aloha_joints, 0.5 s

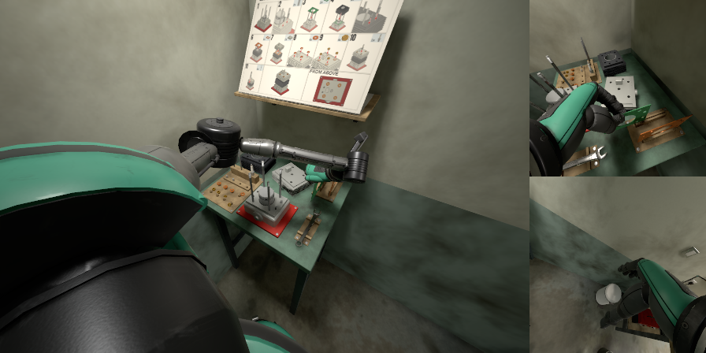R joints -4 78 50 114 84 -98 15, 378 -440 403, 0 0 -100, 100 0 0, 96, tips 15 -12 123, 21 106 124, 4 106 125, -13 107 122, -28 104 102. L joints 78 41 -91 94 38 -104 163, 556 268 118, 49 9 -87, 17 -99 -1, 0, tips 15 -40 123, 24 -50 125, 6 -50 125, -10 -43 56, -22 -42 51. Torso joints 316. Base. Head 45 39. Camera 86 60 553, 51 54 -66, 70 -71 -4
[1.356, 0.717, -1.597, 1.649, 0.657, -1.818, 2.850, 0.00, 0.015, -0.040, 0.123, 0.024, -0.050, 0.125, 0.006, -0.050, 0.125, -0.010, -0.043, 0.056, -0.022, -0.042, 0.051, -0.069, 1.365, 0.866, 1.992, 1.470, -1.706, 0.263, 1.00, 0.015, -0.012, 0.123, 0.021, 0.106, 0.124, 0.004, 0.106, 0.125, -0.013, 0.107, 0.122, -0.028, 0.104, 0.102, 0.316, 0.000, 0.000, 0.000, 0.781, 0.687]

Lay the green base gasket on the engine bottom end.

[1.379, 0.828, -1.634, 1.817, 0.558, -1.786, 2.804, 0.00, 0.022, -0.081, 0.096, 0.017, -0.027, 0.113, 0.004, -0.030, 0.110, -0.010, -0.044, 0.056, -0.022, -0.042, 0.051, -0.069, 1.365, 0.866, 1.992, 1.470, -1.706, 0.264, 1.00, 0.015, -0.012, 0.123, 0.021, 0.106, 0.124, 0.004, 0.106, 0.125, -0.013, 0.107, 0.122, -0.028, 0.104, 0.102, 0.316, 0.000, 0.000, 0.000, 0.783, 0.686]
